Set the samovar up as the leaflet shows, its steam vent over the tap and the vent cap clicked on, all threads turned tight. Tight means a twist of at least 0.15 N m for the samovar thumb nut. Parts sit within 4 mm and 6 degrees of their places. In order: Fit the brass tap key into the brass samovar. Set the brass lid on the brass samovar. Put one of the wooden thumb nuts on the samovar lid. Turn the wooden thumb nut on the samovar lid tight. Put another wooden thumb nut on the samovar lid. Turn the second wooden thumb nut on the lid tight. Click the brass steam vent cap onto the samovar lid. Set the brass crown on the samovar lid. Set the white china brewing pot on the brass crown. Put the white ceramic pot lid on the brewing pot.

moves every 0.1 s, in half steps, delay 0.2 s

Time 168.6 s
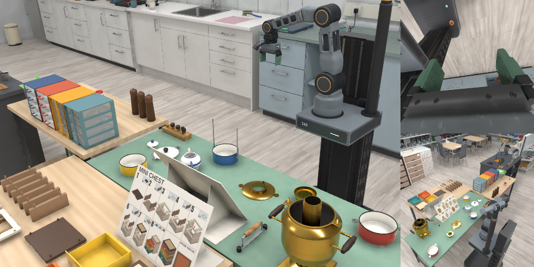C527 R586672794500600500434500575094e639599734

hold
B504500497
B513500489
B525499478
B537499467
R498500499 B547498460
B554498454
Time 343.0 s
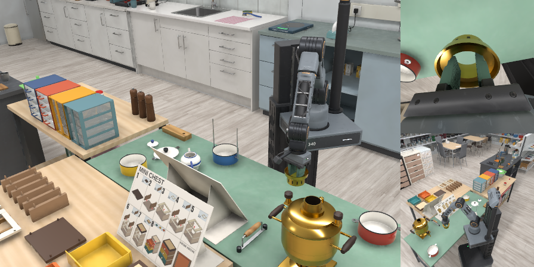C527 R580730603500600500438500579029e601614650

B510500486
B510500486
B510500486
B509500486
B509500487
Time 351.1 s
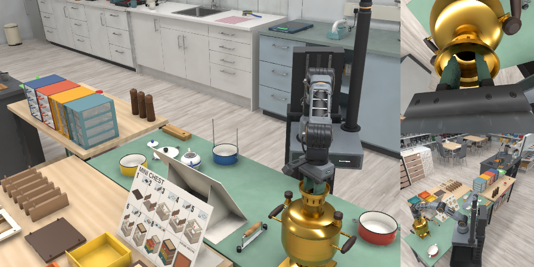C527 R574691518500600500451500587030e597629598

R500520500
R500520500
R500516500
R500510500
R500504500
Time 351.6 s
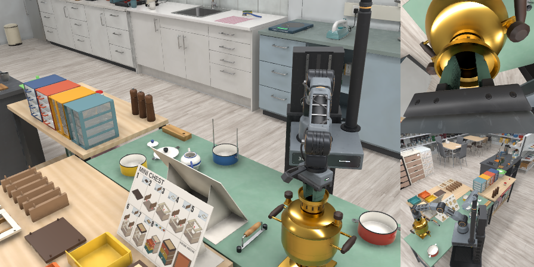C527 R573697518500600500451500587030e596630597

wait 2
R500500500500500500490
R500500500500500500490
R500500500500500500490
R500500500500500500490
R500500500500500500496
hold
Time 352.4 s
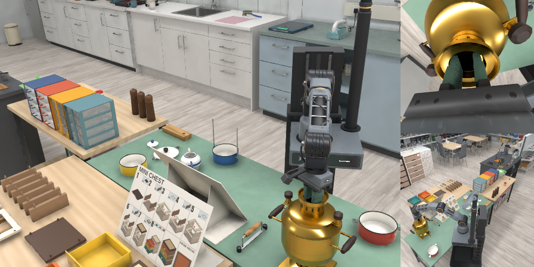C527 R573697518500600500451500587019e596631597

hold
hold
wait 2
R500492500
R499480502
R498454506
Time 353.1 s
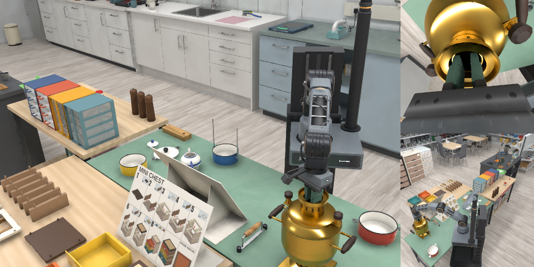C527 R573697518500600500451500587015e596630597

R492436514499500502491
R475448544500504500500
R456474575500508500485
R448488589500508500500
R448494591500508500500
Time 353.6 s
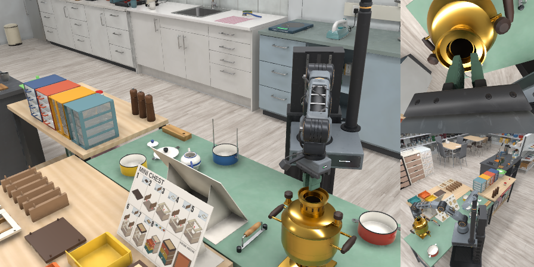C527 R570686525500600500452500588010e596621606

R448498591501508498500
R446500590503508500500
R446504590502508501500
R448506591500508500500
R448508591500508500500
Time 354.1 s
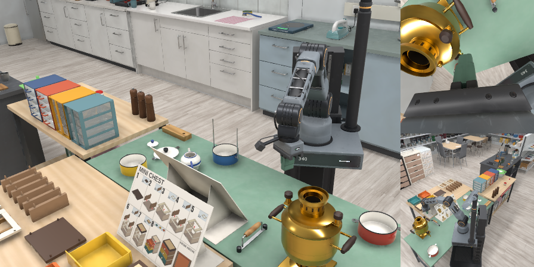C527 R555685551500600500460500591000e594610623

R446512590502508501500
R448516589502508501500
R449518587502508501500
R448520589503508500500
R448522589501508498500
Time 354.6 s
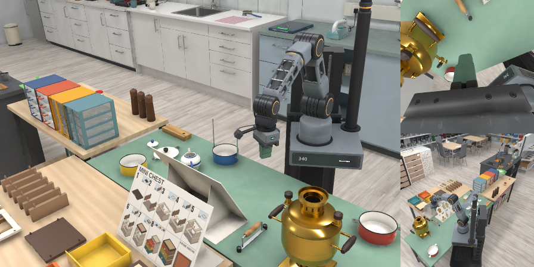C527 R541688576500600499467500594000e592605635

R449524587500508500500
R450526588502508501500
R449528587502508501500
R449530587500508500500
R450532586500508500500
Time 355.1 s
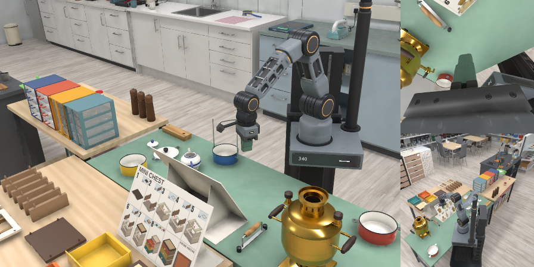C527 R528695601500600500474500597000e588604642

R450534586502508501500
R450536586502508501500
R450538586502508501500
R450540583502508501500
R450540583502508501500
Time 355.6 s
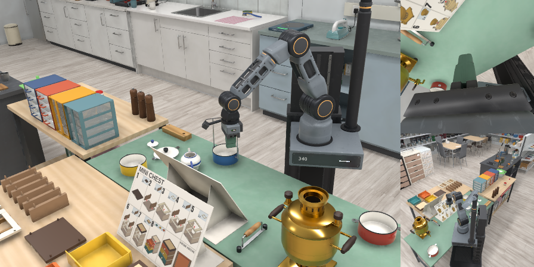C527 R514704625500600499482501598000e579607647

R451542584500508500500
R450542583500508500500
R451544581502508501500
R451546581502506501500
R453548582502508501500
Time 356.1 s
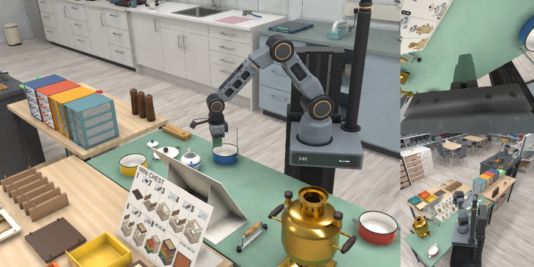C527 R501716649500600499490501599000e565615655

R453548582502508501500
R452550580502508501500
R452550580500508500500
R452550580500508500500
R454552578502508501500
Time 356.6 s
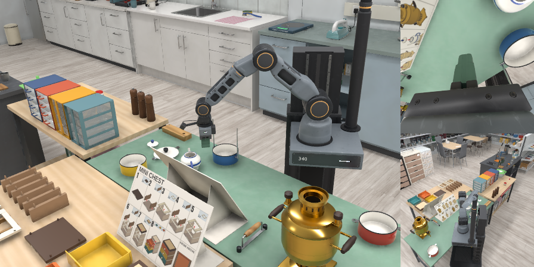C527 R489729672500600500497500600000e552628665

R454554578502508501500
R456550572502508501500
R467538555500506503500
R478526534
R489512517502502501500
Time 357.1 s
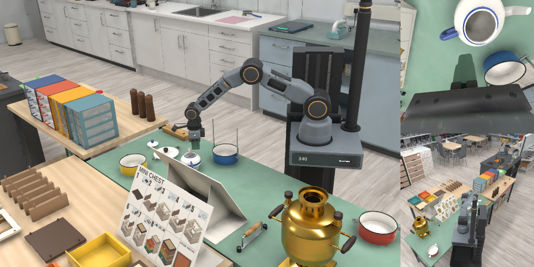C527 R477743693500600500505500600000e543646676

hold
R498500499500500500500
hold
hold
R488518503
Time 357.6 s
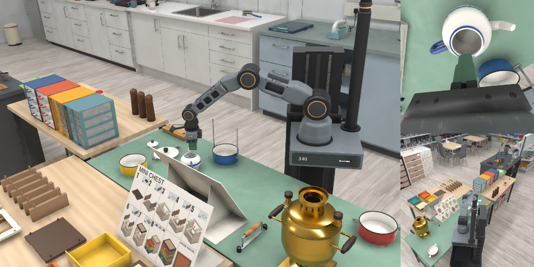C527 R475745696500600500506500600000e543648677

R478534505
R481540505
R488536503
R496534502
R500532500
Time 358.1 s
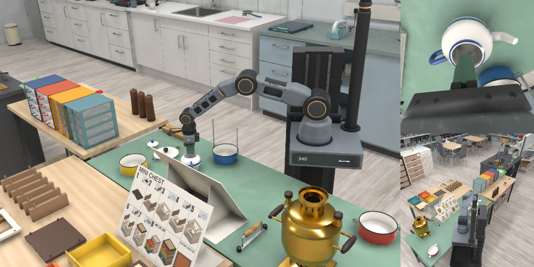C527 R471752697500600500506500600000e540658678

R500518500
hold
hold
R500500500500500500522
hold
hold
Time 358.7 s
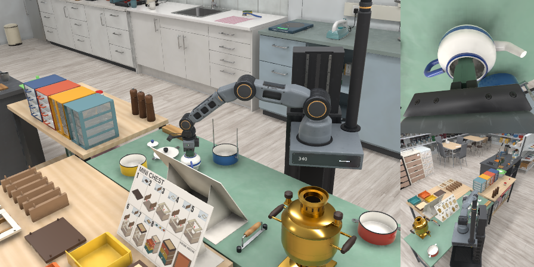C527 R471757698500600500506500600000e539661678

hold
hold
hold
hold
hold
hold
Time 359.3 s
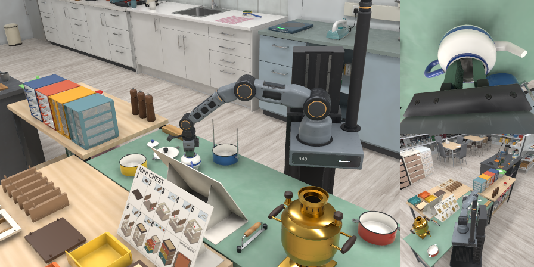C527 R471757698500600500506500600020e539661678

hold
R500484500
R500466500
R500444500
R500434500
R500454500
hold
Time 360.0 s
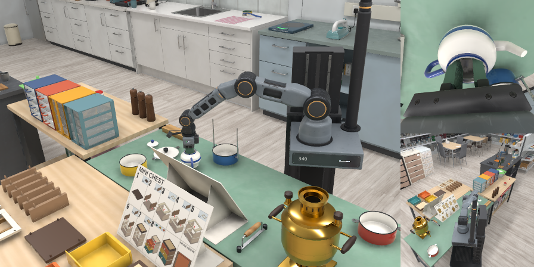C527 R471748698500600500506500600020e541654678

hold
hold
hold
R505490491500494500500
R512482479500486500500
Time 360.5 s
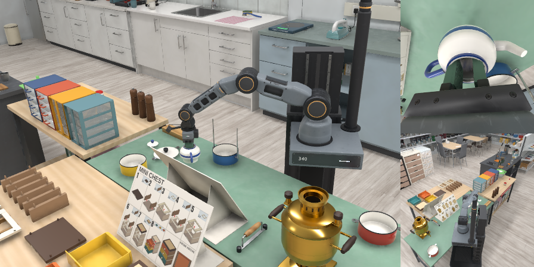C527 R471745698500600500506500600021e541653677

R520468465500476500500
R527460453500468500500
R531456448500464500500
R531456445500462500500
R532456446500462500500
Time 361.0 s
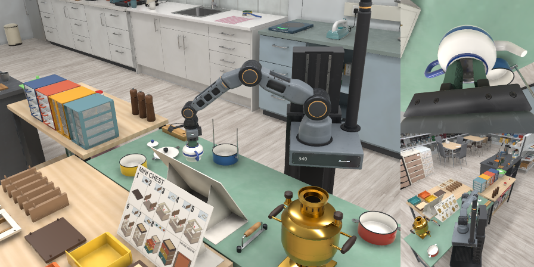C527 R477737687500600500481500598021e545640672

R532456446500462500500
R532456446498464499500
R531458445498464499500
R532458444501462498500
R533458445501462498500
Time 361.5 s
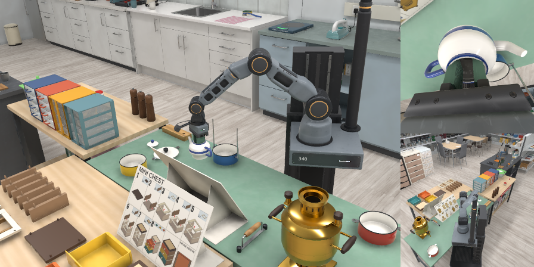C527 R485725672499600500448500585021e554626664

R531458445500464500500
R531460445500464500500
R532460444498462499500
R533460445498464499500
R533460445500464500500
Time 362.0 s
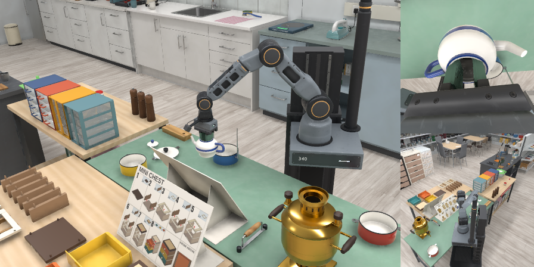C527 R494714656500600500420500561021e563616657

R533460442500462500500
R533462442500464500500
R533462445500464500500
R535462443498462499500
R533464442500462497500
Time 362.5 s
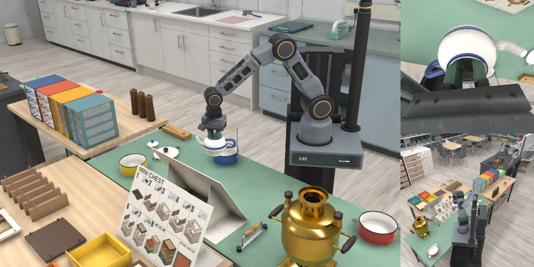C527 R503704640499600500404499529021e574609651

R533466442501464498500
R534464440500464500500
R536464442500464500500
R535468443500464500500
R533468442498462499500
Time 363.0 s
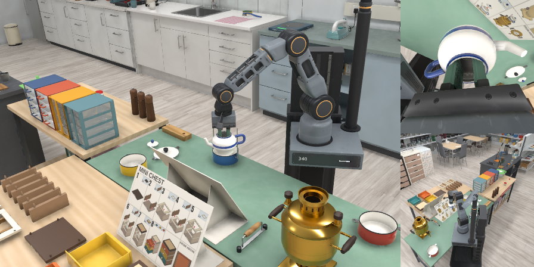C527 R513694624500600501400500494021e583605648

R534468440498462499500
R536468439500464500500
R536470439500464500500
R536472439500464500500
R536472439500464500500
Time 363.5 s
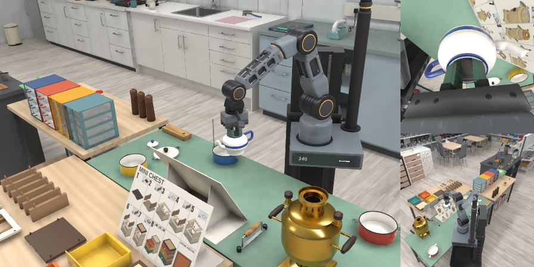C527 R522686607500600500409500459021e590603645

R536472439498462499500
R536474439498462499500
R536476439500464500500
R537478437500464500500
R537478437498464499500
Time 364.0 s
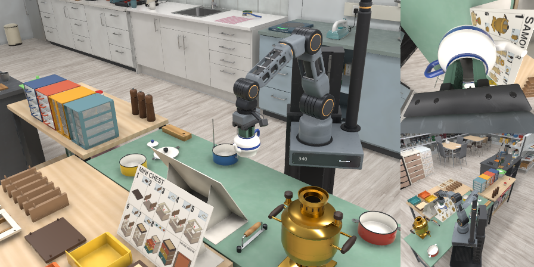C527 R532679590500600501430500429021e593603641

R536480439498464499500
R538482439500464500500
R538482436500464500500
R538484436500462500500
R537486437500462500500
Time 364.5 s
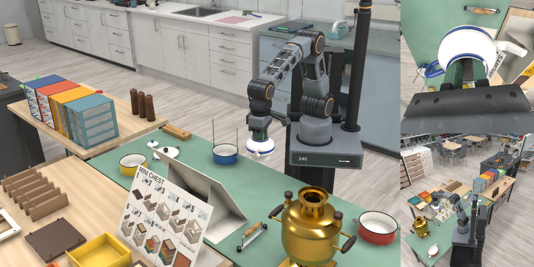C527 R542673572500600501459501409021e594604635

R537486437498464499500
R538488436498464499500
R538492436500462500500
R538494436499464502500
R540494437497464500500
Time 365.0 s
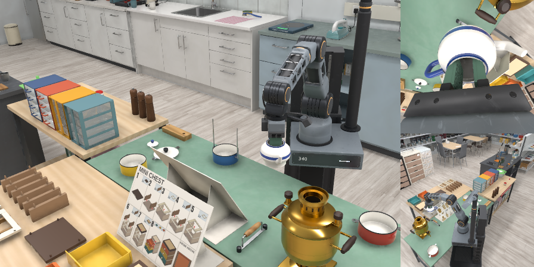C527 R552670554500600501494501400021e594608625

R540496437498462499500
R538498436500464500500
R538502436500464500500
R538504436500464500500
R538504436500464500500
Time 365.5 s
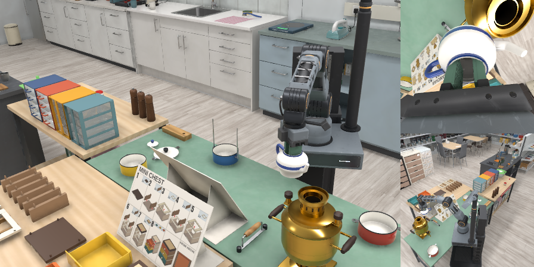C527 R564670534500600500533501406021e595615613

R538506436498462499500
R536508442498466499500
R528506456500474500500
R518504471499482502500
R508502486
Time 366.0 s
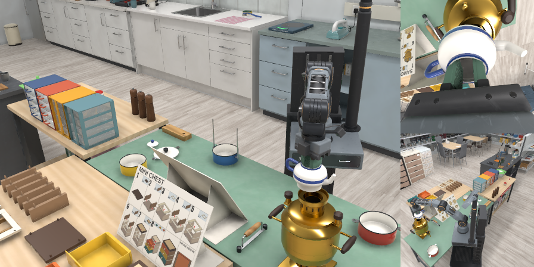C527 R572672520500600501558501419021e596627600

hold
hold
hold
R500510500501500498500
R500524500
R500528500
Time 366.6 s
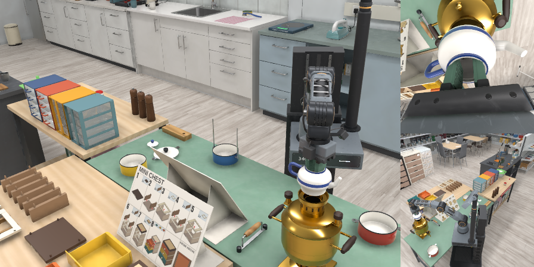C527 R573673518500600500561500421021e597628599

R502522501
R502516501
R500514500
hold
R499502502
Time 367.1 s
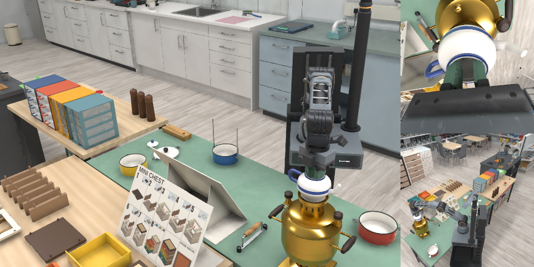C527 R573679518500600500561500421021e597628598

hold
hold
R500498500500500500490
R500498500500500500490
R500498500500500500490
hold
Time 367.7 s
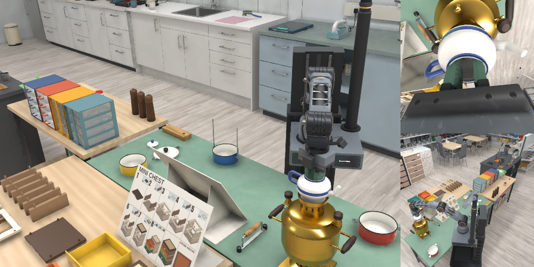C527 R573680518500600500561500421021e597628599

R502498501500500500491
R502500501500500500490
R500502500
hold
hold
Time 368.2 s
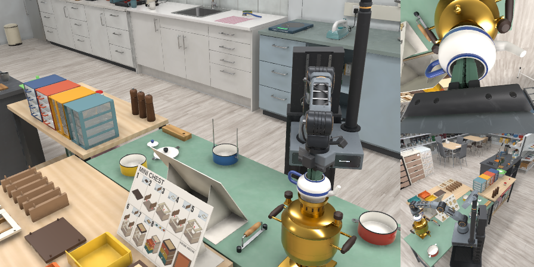C527 R573680518500600500561500421000e597628599

hold
R499482502
R499464502
R500448500
R500438500
R500432500
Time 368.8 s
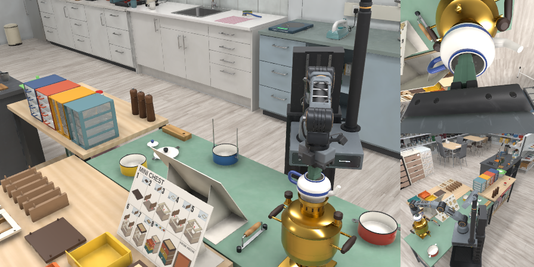C527 R573673518500600500561500421000e597628599

R500434500
R500460500
hold
hold
hold
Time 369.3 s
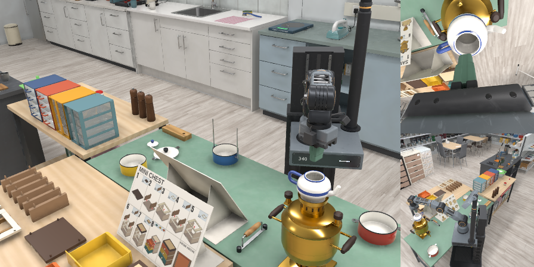C527 R573660518500600500561500421000e596631596

hold
B497500495
B492500487
B486500477
R498498503 B481501468
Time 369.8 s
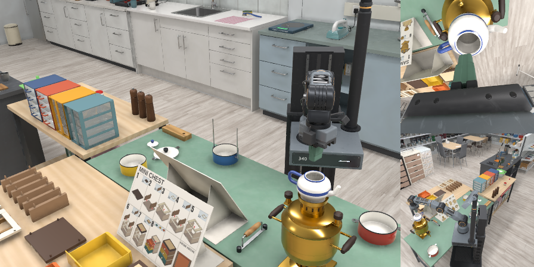C527 R571660520500600500560500420000e595632598

B475501460
B470501453
B466502446
B462502439
R497500500 B459502435
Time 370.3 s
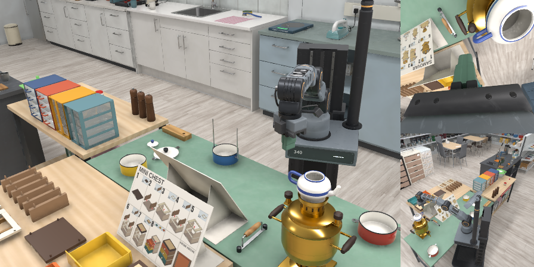C527 R548660548500600500544500410000e588631617

B455503430
R499498502 B453503425
B451504423
B451504422
B450504422
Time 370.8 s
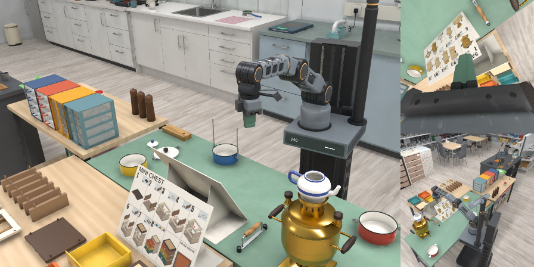C527 R526660591500600500520500402000e582632650

B449504423
B450504423
R502500501 B452504425
B454503429
B457503433
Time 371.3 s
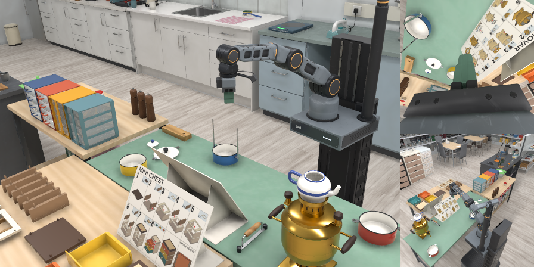C527 R516660647500600500490500401000e587631688

B461503439
B464502444
R501500498 B469502452
B473502458
B478501466
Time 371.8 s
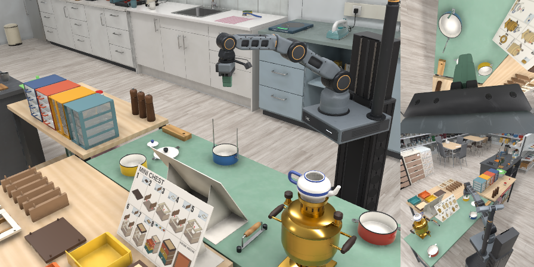C527 R520660691500600500467500406000e599631714

B484501476
R500500497 B489501483
R498502496 B495501491
B502501494
B511501488
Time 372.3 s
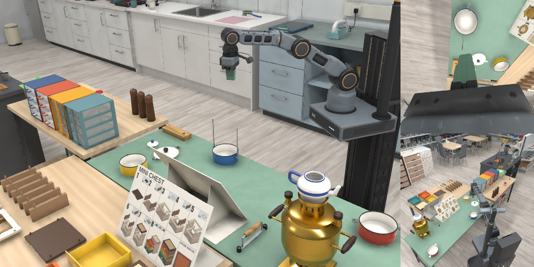C527 R525660706500600500459500409000e605631723

B520500477
B529500465
R498500503 B538499455
B545498448
R498502503 B552497442
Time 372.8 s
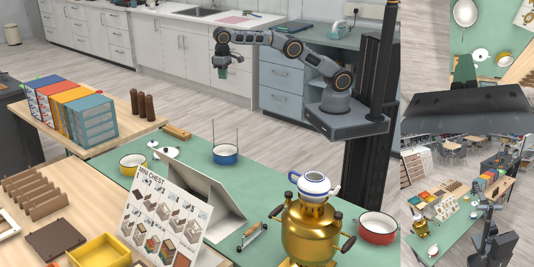C527 R510660715500600500452500412000e591631726

B558497438
B562496434
R499500502 B565495431
B568495430
B569495431
